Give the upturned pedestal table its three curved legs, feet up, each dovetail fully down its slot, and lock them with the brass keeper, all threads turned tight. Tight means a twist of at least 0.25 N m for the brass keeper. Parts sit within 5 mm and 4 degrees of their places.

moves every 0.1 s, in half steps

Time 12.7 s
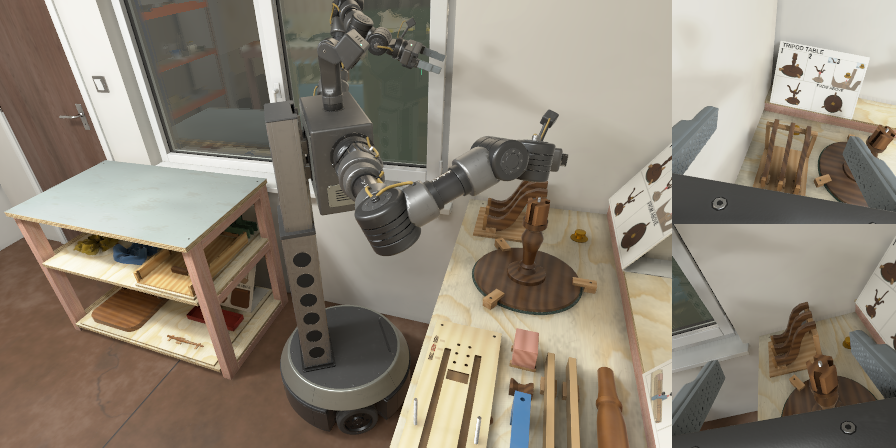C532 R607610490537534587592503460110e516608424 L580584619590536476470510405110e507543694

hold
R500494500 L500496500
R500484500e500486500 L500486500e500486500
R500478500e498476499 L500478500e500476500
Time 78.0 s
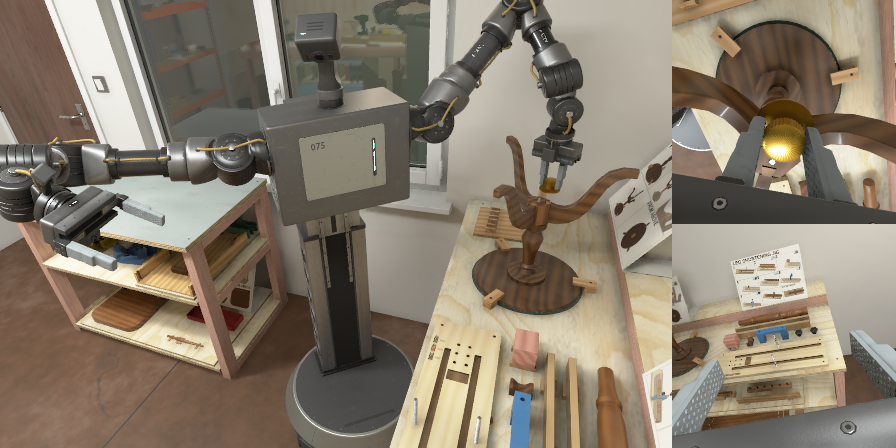C532 R415590393590534474471503404110e338587476 L635649520501600501566500425033e618537564

L440484456498472504500e507506495
L462504470499482502500
L477520479499490502500
L490518490
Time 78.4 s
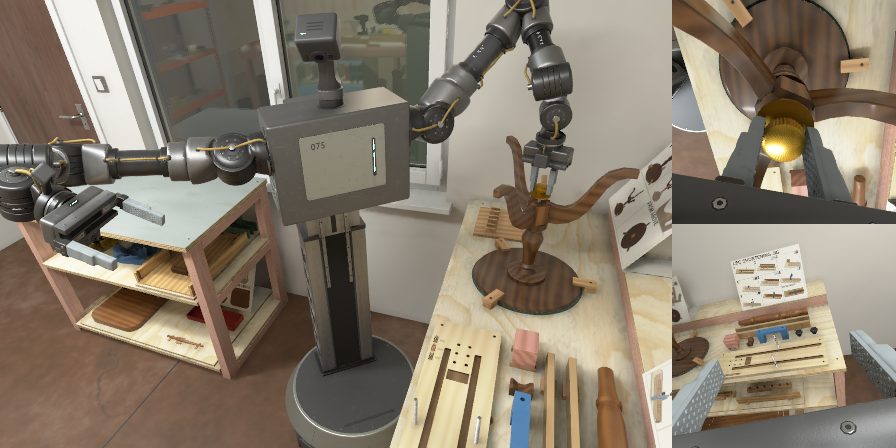C532 R415590393590534474471503404110e338587476 L628650514500600500574500433033e621539561

hold
hold
hold
hold
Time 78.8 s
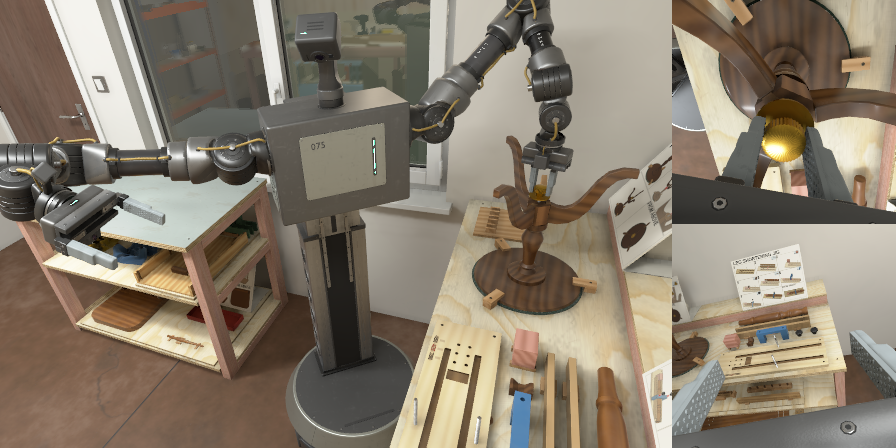C532 R415589394590534474471503404110e338587476 L628650515500600500574500433033e621539561

hold
L501500498
L501502498
L500506500
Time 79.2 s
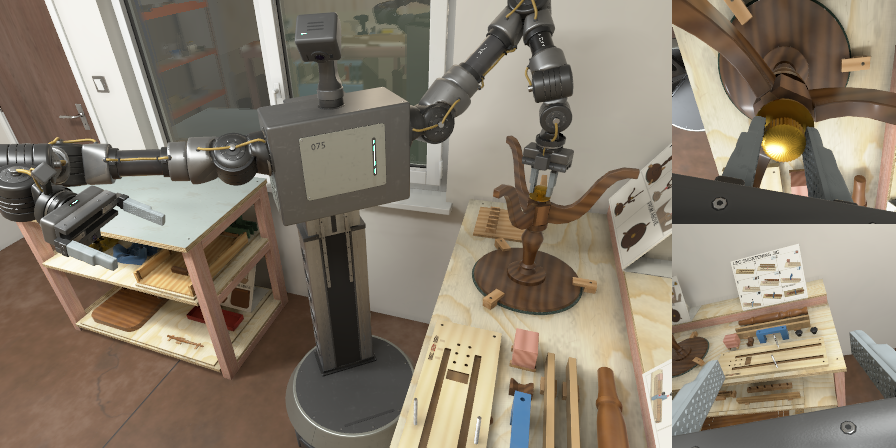C532 R416589393590534474471503404110e338587476 L628651514500600500574500433033e622540561

L500506500
L500506500
L500506500
L498508499
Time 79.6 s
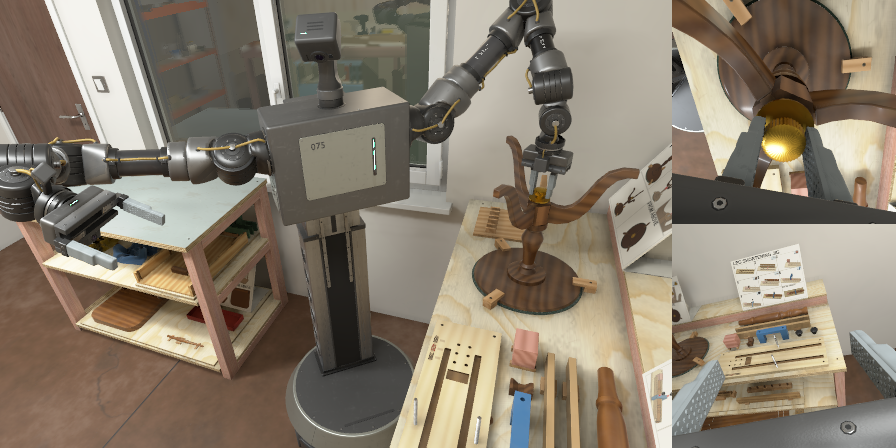C532 R415589393590534474471503404110e338587476 L628653514500600500574500433033e623541560

L498510499
L498508499
hold
L498498499500500500500
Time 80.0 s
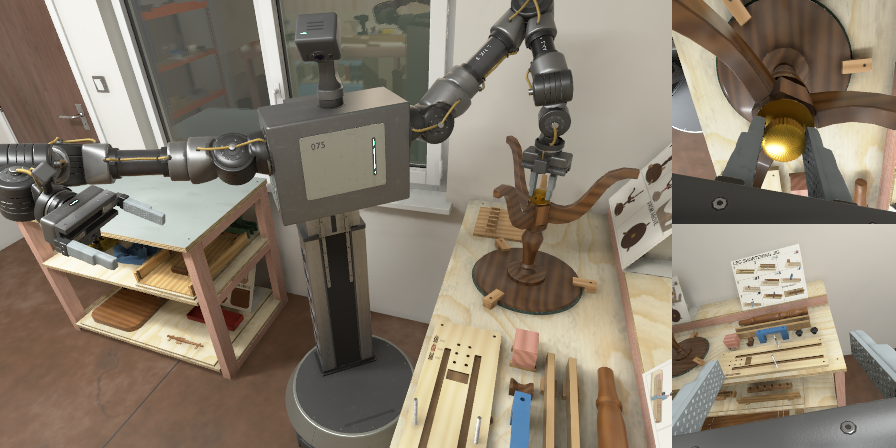C532 R415589394590534474471503404110e338587476 L628653515500600500574500433033e624541560

hold
hold
hold
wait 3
L500498500500506500500
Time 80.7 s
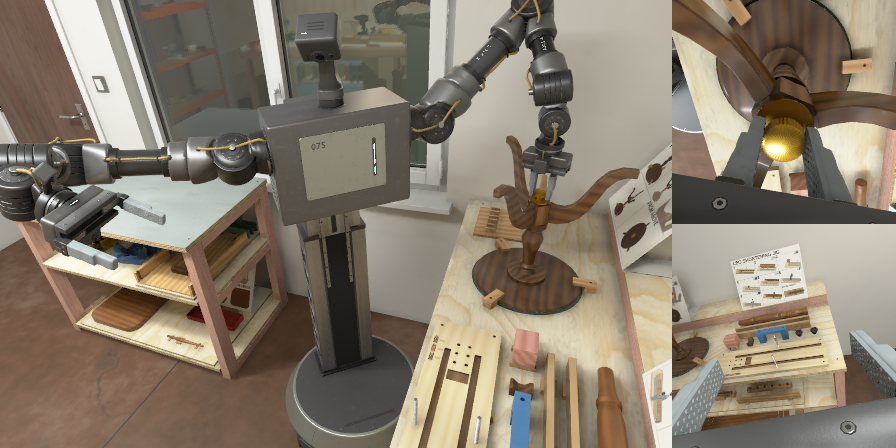C532 R416589393590534474471503404110e338587476 L628653515500600500574500433033e624541560

L500498500500544500500
L500498500500584500500
L499498502500604500500
L499498502500608500500
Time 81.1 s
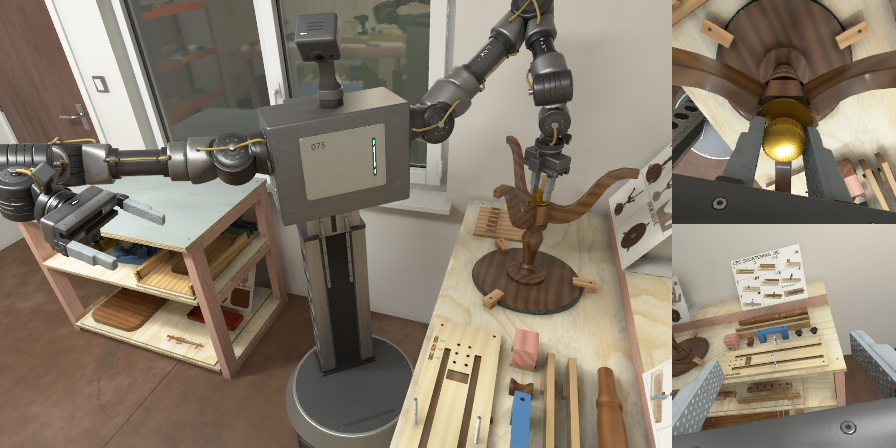C532 R416589393590534474471503404110e338587476 L628653514500600500532500405033e625543562

L499498502500608500500
L499498502500608500500e503508506
L499498502500610500500
L499498502500608500500
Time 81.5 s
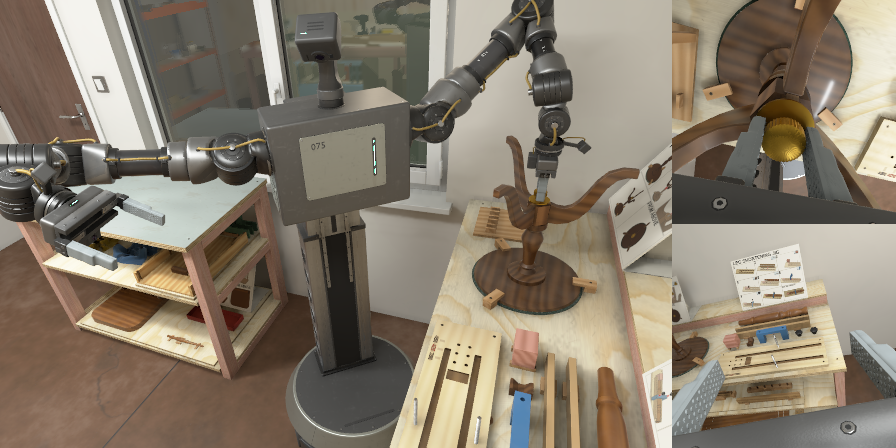C532 R415590393590534474471503404110e338587476 L628653514500600500455500411033e626545563

L499498502500608500500
L499500502500606500500e502506505
L499500502500608500500
L501500503500608500500
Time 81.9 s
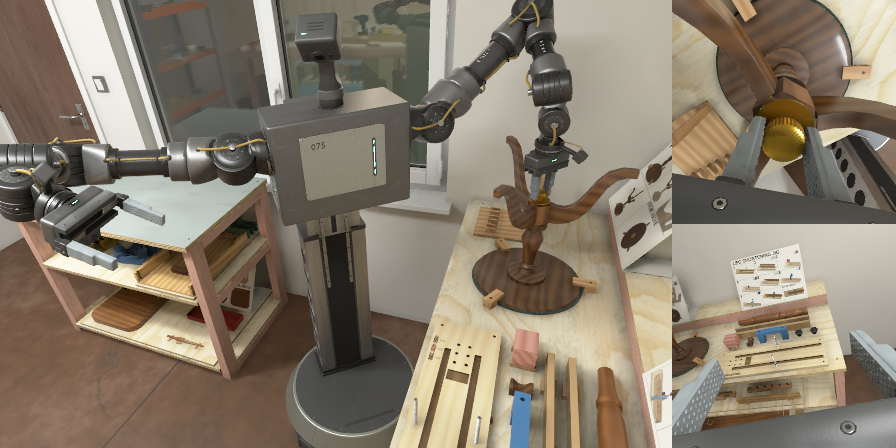C532 R415590393590534474471503404110e338587476 L628654514500600500405500470033e626547565

L501500503500606500500
L501500503500608500500
L501500503500606500500
L501500503500608500500e502504501
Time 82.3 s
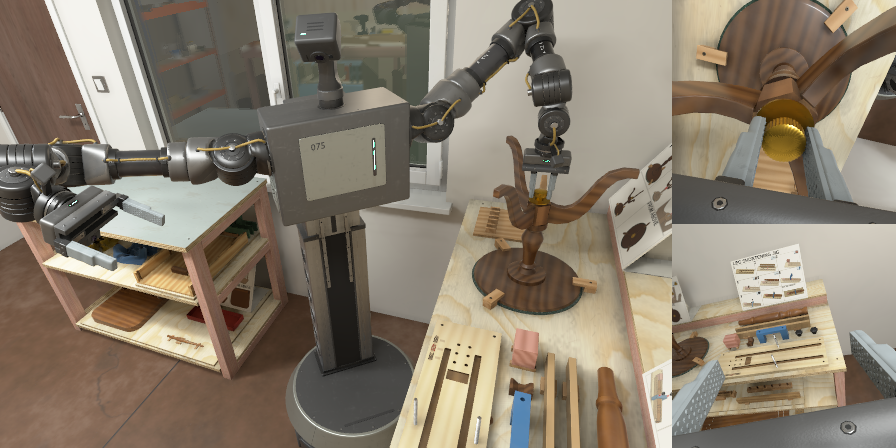C532 R415590393590534474471503404110e338587476 L628654514500600500411500546033e628550567

L501500503500610500500
L501500503500608500500
L501500503500606500500
L501500503500602500500
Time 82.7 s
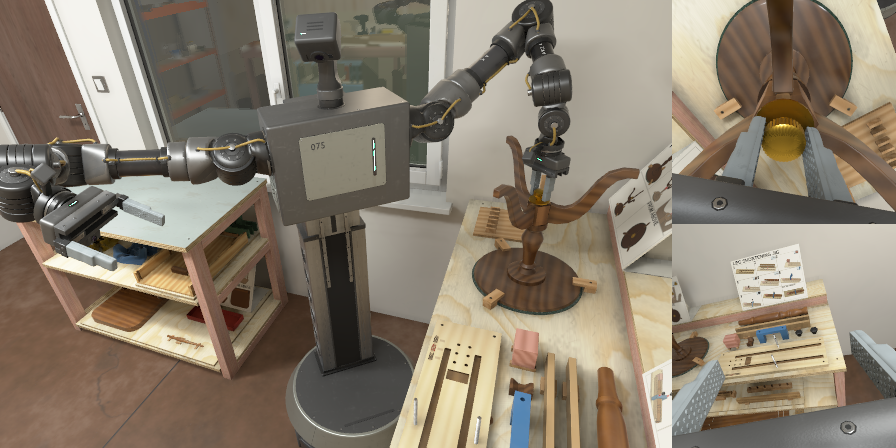C532 R415590393590534474471503404110e338587476 L628654514500600500471500596033e628551567

L502500501500564500500
L502500501500522500500
hold
hold
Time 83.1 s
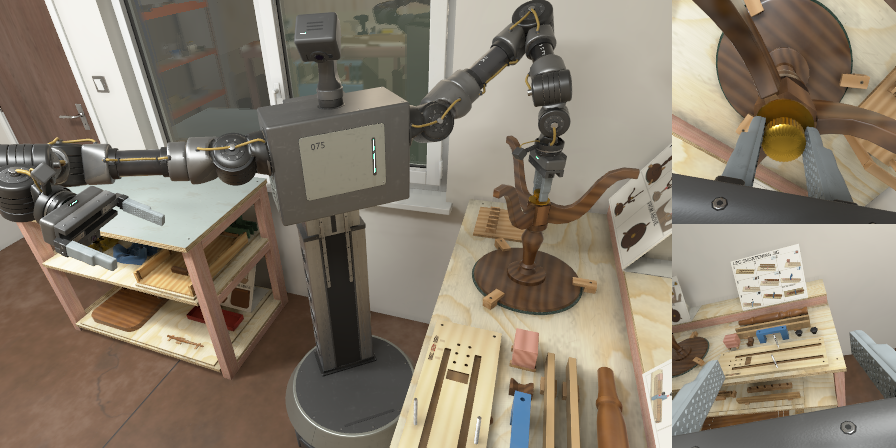C532 R415590393590534474471503404110e338587476 L628654514500600500500500600033e629552568

L502500501500500500510
hold
hold
hold
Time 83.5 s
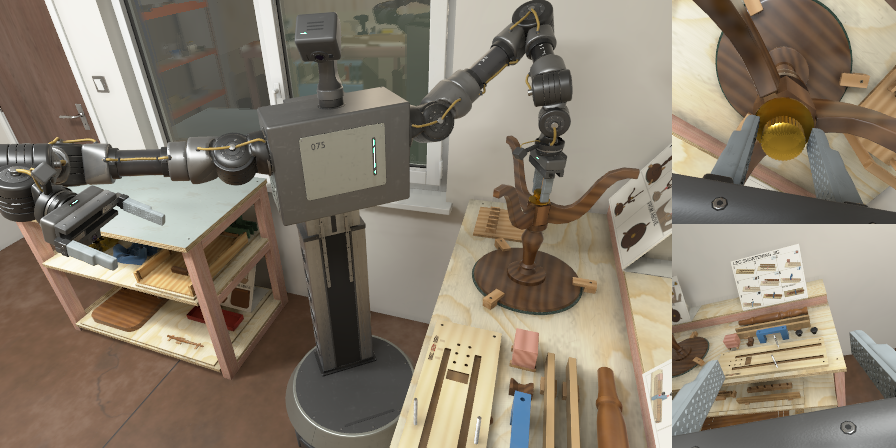C532 R416589393590534474471503404110e338587476 L628654515500600500500500600043e629552568

L500500500500492500500
L500500500500454500500
L499500502500412500500
L499500502500390500500e493486492
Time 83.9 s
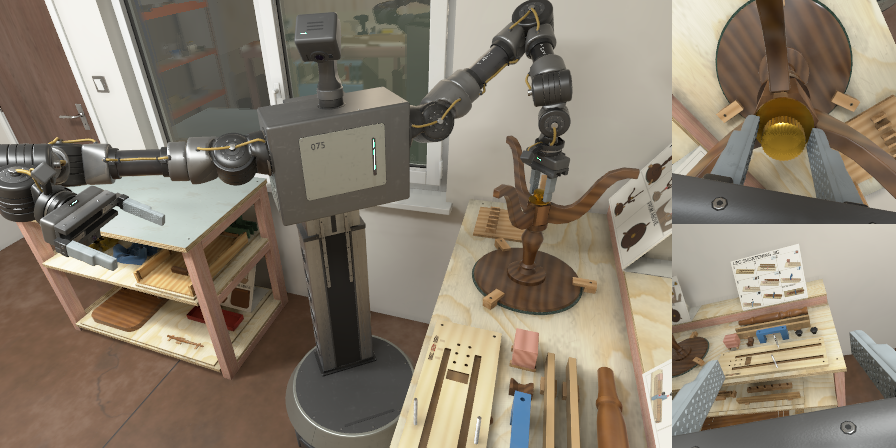C532 R415590393590534474471503404110e338587476 L628654515500600500458500591043e628552568

L500502500500386500500
L500502500500386500500
L500500500500388500500
L500500500500386500500
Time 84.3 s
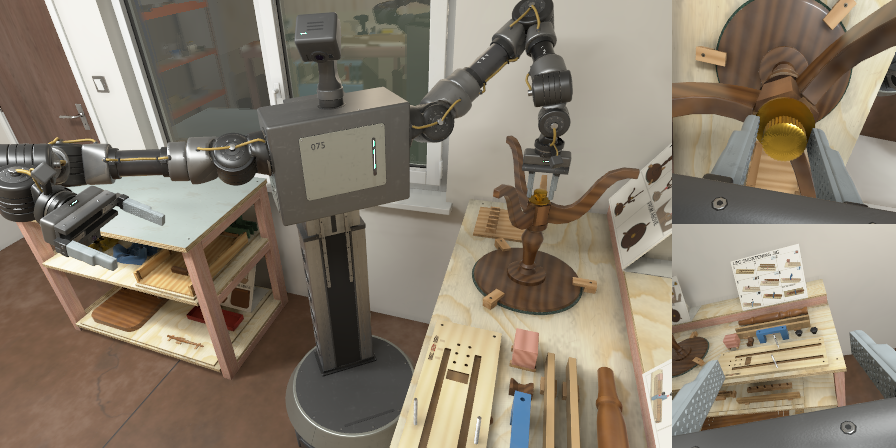C532 R415590393590534474471503404110e338587476 L628654515500600500405500530043e628549566

L500500500500388500500
L500500500500388500500e493488492
L500500500500388500500
L498500499500388500500
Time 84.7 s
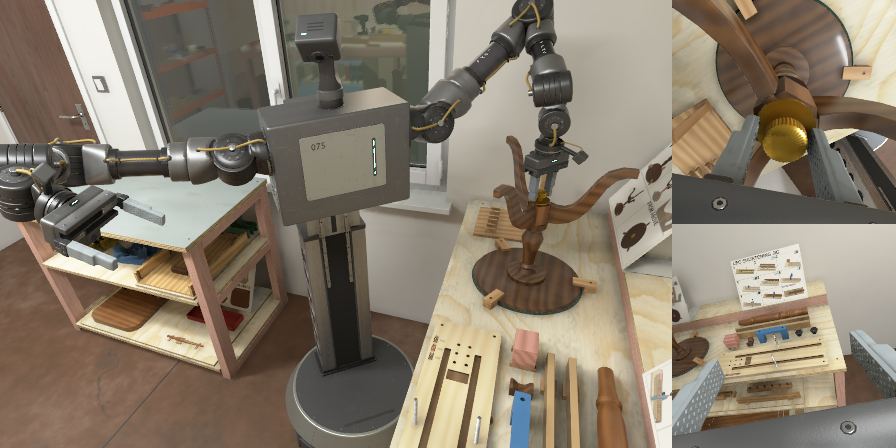C532 R415590393590534474471503404110e338587476 L628654515500600500414500450043e626547565

L500502500500386500500
L500502500500388500500
L500500500500386500500e495486488
L500500500500388500500
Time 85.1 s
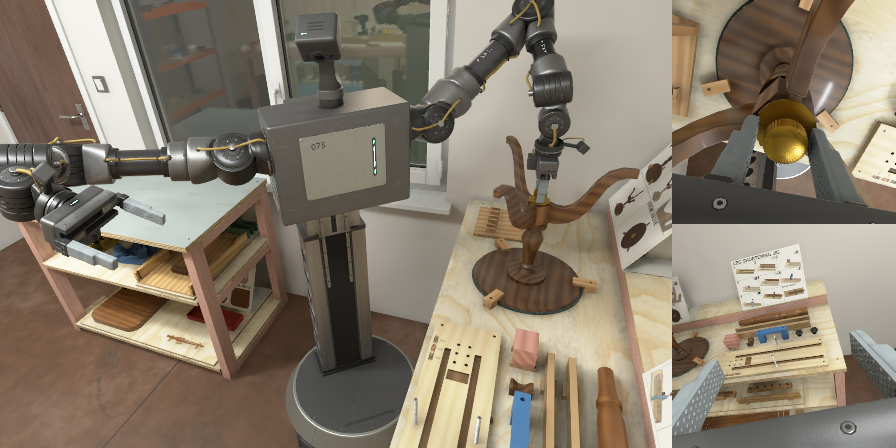C532 R416589393590534474471503404110e338587476 L628654515500600500479500402043e626545563

L500500500500388500500
L500502500500386500500
L500502500500388500500
L500502500500386500500
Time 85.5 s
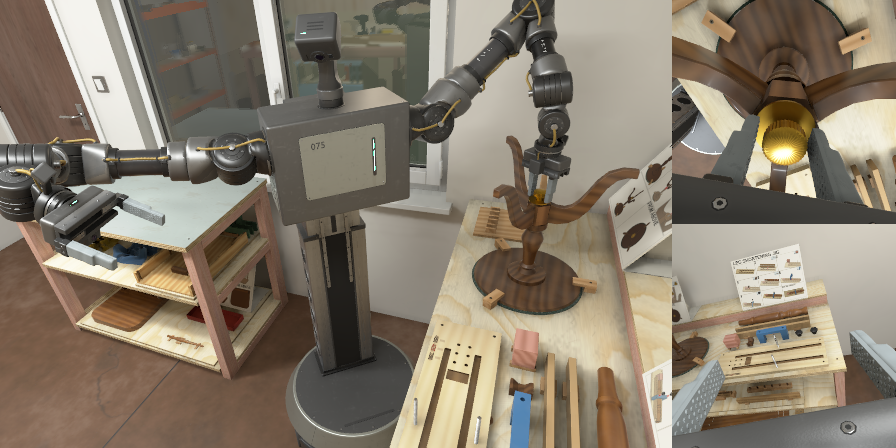C532 R415590393590534474471503404110e338587476 L628655515500600500558500418043e625544562

L500500500500388500500e493486487
L500500500500388500500
L500500500500390500500
L500500500500388500500
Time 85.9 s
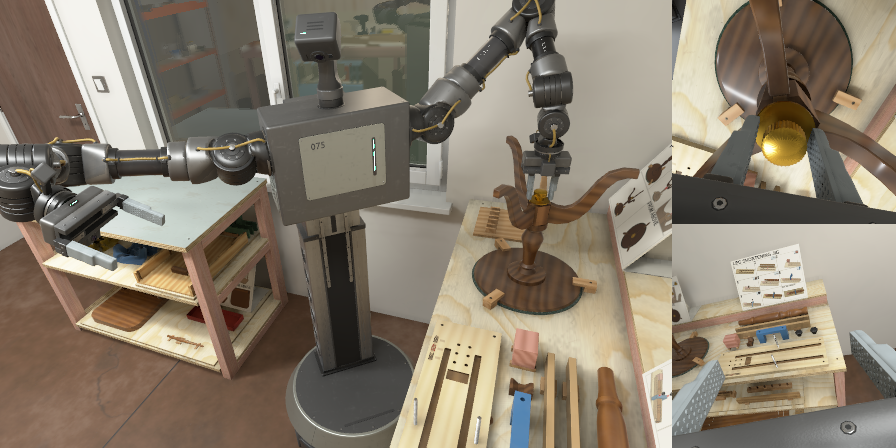C532 R415590393590534474471503404110e338587476 L628655515500600500599500488043e624541559

L500500500500386500500
L500502500500388500500
L500502500500396500500
L500500500500432500500
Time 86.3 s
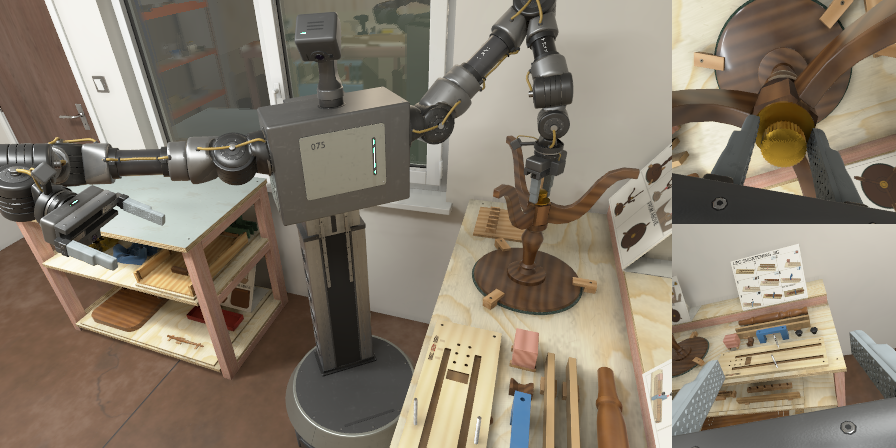C532 R415590393590534474471503404110e338587476 L628655515500600500580500561043e624540557

L500498500500476500500
hold
L500500500499500502460
L500500500499500502460
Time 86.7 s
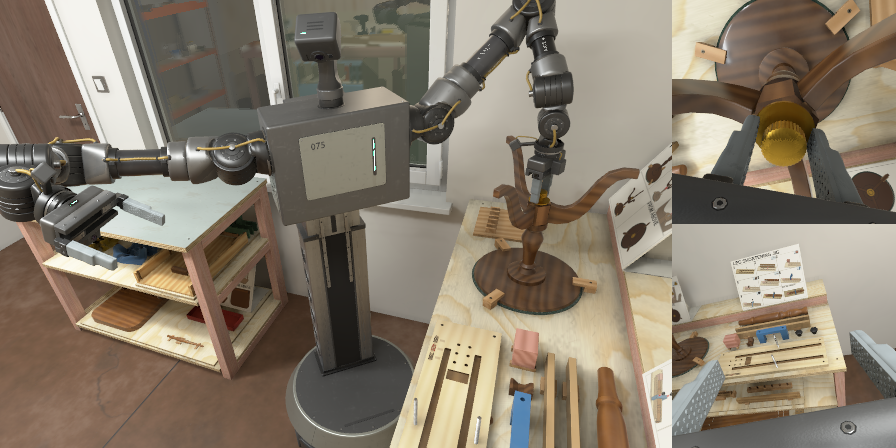C532 R415590393590534474471503404110e338587476 L628655515500600500577500564037e623540557

L502500501500500500460
L502500501500500500466
L500500500500508500500e497496496
L500500500500546500500e499498497
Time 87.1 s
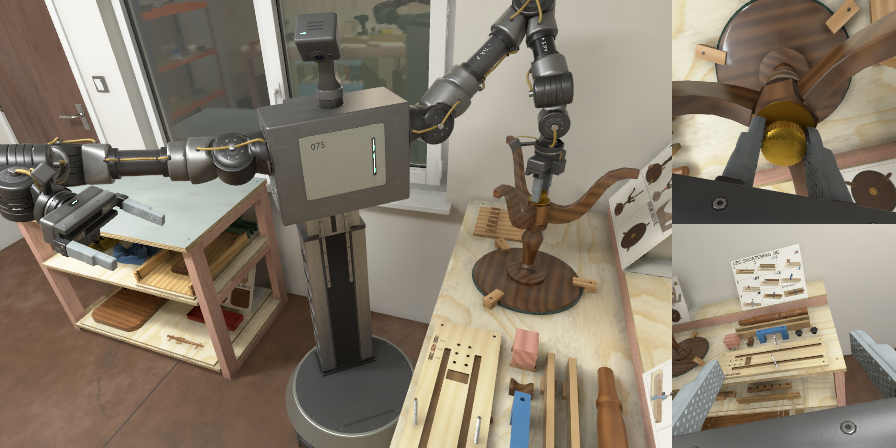C532 R415590393590534474471503404110e338587476 L628655515500600500580500560033e623540557

L500500500500588500500
L500500500500610500500
L500500500500614500500
L500500500500614500500
